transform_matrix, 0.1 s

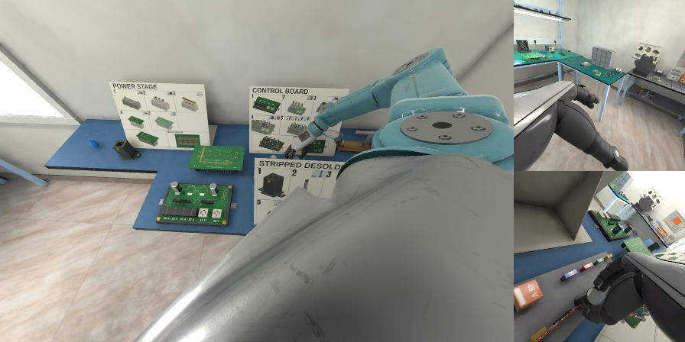R 311 -502 849, 0 0 -100, 42 91 0, 38, tips 15 20 124, 21 73 125, 4 73 125. L 421 297 1185, 76 11 -64, 15 -99 0, 96, tips 15 12 123, 21 -106 124, 4 -106 125. Base. Head -44 56. Camera 90 -49 1448, 40 -38 -83, -69 -72 0
right matrix: -0.907 0.420 0.002 0.311 0.420 0.907 -0.003 -0.502 -0.003 -0.002 -1.000 0.849; gripper: 0.038; thumb: 0.015 0.020 0.124; index: 0.021 0.073 0.125; middle: 0.004 0.073 0.125
left matrix: 0.637 0.145 0.757 0.421 0.094 -0.989 0.111 0.297 0.765 0.001 -0.644 1.185; gripper: 0.096; thumb: 0.015 0.012 0.123; index: 0.021 -0.106 0.124; middle: 0.004 -0.106 0.125
base: 0.000 0.000 0.000
head: -0.762 0.979

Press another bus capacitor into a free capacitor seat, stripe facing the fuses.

right matrix: -0.907 0.420 0.002 0.311 0.420 0.907 -0.004 -0.502 -0.003 -0.003 -1.000 0.839; thumb: 0.015 0.021 0.124; index: 0.021 0.074 0.125
